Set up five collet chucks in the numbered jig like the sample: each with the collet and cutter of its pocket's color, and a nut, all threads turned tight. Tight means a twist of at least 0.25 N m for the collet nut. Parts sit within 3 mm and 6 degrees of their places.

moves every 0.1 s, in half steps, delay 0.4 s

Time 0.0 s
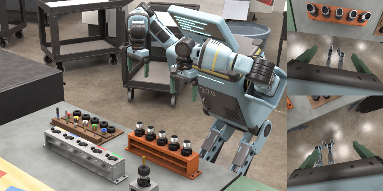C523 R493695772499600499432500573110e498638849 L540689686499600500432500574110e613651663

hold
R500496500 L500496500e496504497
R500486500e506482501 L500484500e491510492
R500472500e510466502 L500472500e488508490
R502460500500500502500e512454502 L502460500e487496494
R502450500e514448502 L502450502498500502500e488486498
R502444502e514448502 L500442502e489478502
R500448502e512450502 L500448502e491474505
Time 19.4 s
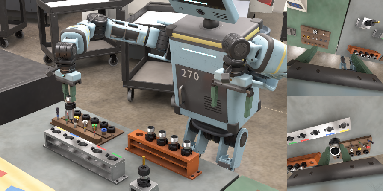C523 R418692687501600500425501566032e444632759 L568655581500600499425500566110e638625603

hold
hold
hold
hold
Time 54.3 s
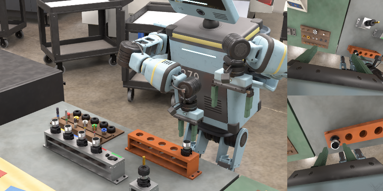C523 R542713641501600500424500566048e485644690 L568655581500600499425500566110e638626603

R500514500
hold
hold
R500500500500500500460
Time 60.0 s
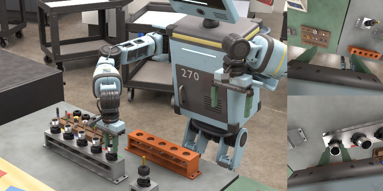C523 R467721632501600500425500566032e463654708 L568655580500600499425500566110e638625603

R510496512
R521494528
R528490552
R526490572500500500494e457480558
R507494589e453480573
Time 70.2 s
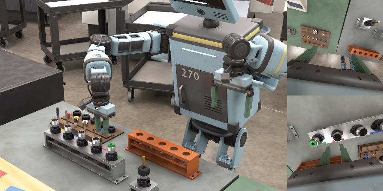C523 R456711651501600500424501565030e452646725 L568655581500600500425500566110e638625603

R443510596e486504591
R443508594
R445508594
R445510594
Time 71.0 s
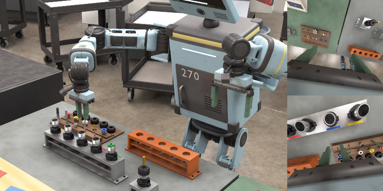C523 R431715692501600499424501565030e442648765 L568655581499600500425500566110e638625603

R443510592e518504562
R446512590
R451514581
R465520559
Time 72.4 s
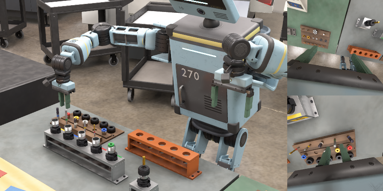C523 R406722733500600500425500566030e448651795 L568655581500600499425500566110e638625604

R502554500
R500538500
R500518500
R500506500
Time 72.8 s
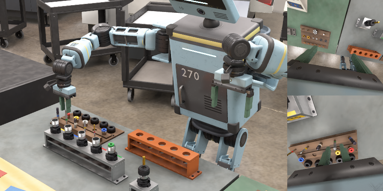C523 R407729733500600499425500566030e448653795 L568655580500600499425500566110e638625604

hold
R500500500500500500470
hold
hold
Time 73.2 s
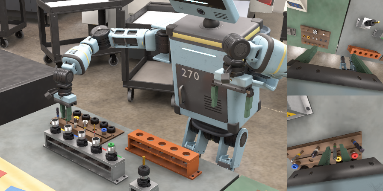C523 R407738733500600499425500566030e447655793 L568655580500600499425500566110e638625604

hold
hold
hold
hold
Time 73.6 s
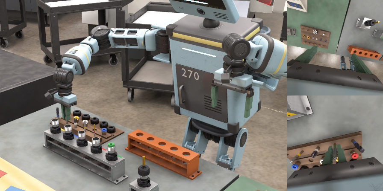C523 R407738733500600499425500566010e447655793 L568655580500600499425500566110e638625604

hold
R500480500
R500458500
R500428498e504478513
R503408492e504474513
R512400476e500476502
R526408458
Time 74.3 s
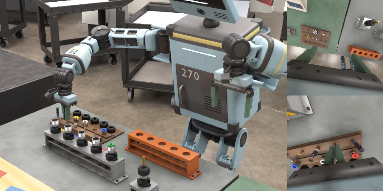C523 R407737733500600499425500566009e448655793 L568655580500600500425500566110e638625604

R538426432
R549452417
R555470408
R556478402
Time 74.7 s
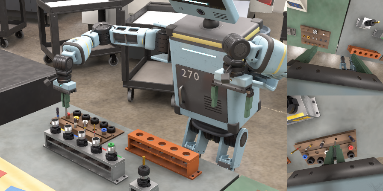C523 R408719731500600499425500566009e448651796 L568655581500600500425500566110e638626603

R558482403e483482422
R557484404500500498500e488480421
R557482404e492482419
R557484404e495486414
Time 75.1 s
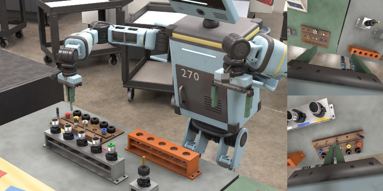C523 R418707715500600499425500566009e445647787 L568655581500600499425500566110e638626603

R557482404500500500500
R555482404
R555482404
R557484404e519486406
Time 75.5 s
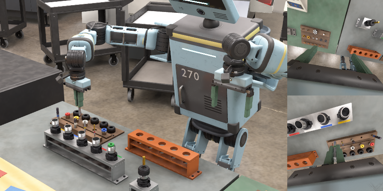C523 R430703694501600500425500566009e442644769 L568655581500600499425500566110e638625603

R557482404e525486405
R556480402e531488404
R557484404e539492403
R555484404e545494406
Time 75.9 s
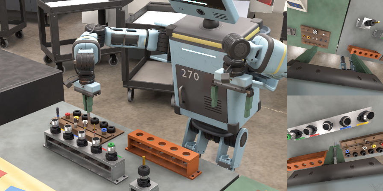C523 R443699673501600500425500566009e444641750 L568655581500600499425500566110e638626603

R555486408e550496409
R551496418e551504416
R537498438e543502439
R523506461
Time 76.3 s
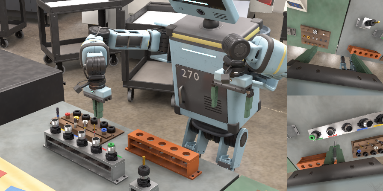C523 R455695652501600501425500566009e450639729 L568655580500600500425500566110e638626603

R509508481
hold
hold
hold
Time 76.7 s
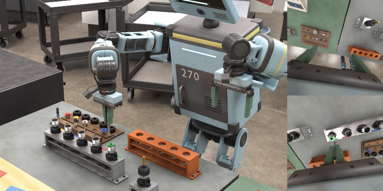C523 R466694635501600501425500566009e461639712 L568655580499600499425500566110e638625603

hold
R500516500
R498530500500498498500
R498538500
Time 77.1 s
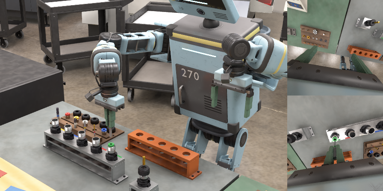C523 R467695633501600500425501566009e463640709 L568655581500600499425500566110e638625603

R498534500
R500530500
R502522500
hold
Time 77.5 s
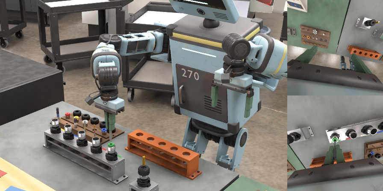C523 R467699633502600500424501565009e463641709 L568655581500600500425500566110e638625603

R498506500
R498500500
hold
hold
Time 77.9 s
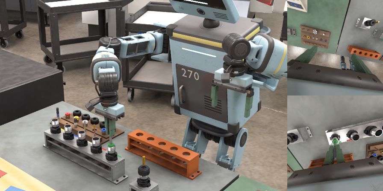C523 R467705633502600500424501565009e463645709 L568655581499600499425500566110e638625604

R500508500
R500516500
R500522500
R500522500
R500522500
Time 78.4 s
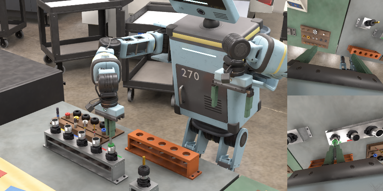C523 R467705632502600500424501565009e462645709 L568655581500600499425500566110e638625603

R500518500500500500521
R498510500
hold
hold
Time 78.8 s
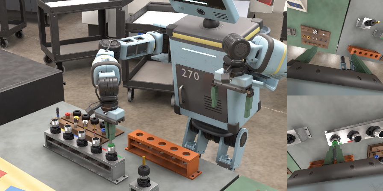C523 R467709632502600500424501565009e462648709 L568655580500600499425500566110e638625603

R502500500
hold
hold
hold
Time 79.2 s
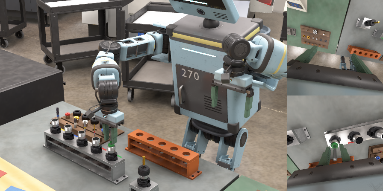C523 R466711632502600500424501565030e462649709 L568655581500600499425500566110e638625603

R512498514e490488510
R523496530500500500523
R531496556500498500500
R533500579500494500500
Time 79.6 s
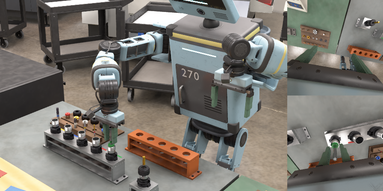C523 R467711632502600500424501565030e462649709 L568655581500600499425500566110e638625603

R520512595500488500500
R502524602500482500500e455498583
R488532605500478498500
R482532602500478498500
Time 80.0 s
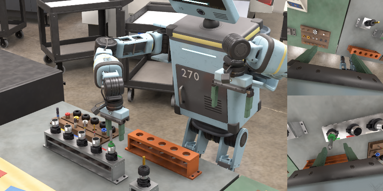C523 R471711639502600500424501565053e458647714 L568655580499600500425500566110e638625603

R482536604502478498500
R482534602500478500500
R482536602500478500500
R480536600502478500500e488508593
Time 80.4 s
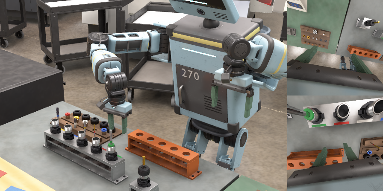C523 R472716663501600500415501553053e448646732 L568655580499600500425500566110e638625603

R480534600502478500500e494506594
R480534600500478500500e501510600
R482536602500478500500e508514603
R482536600500480500500e515512602
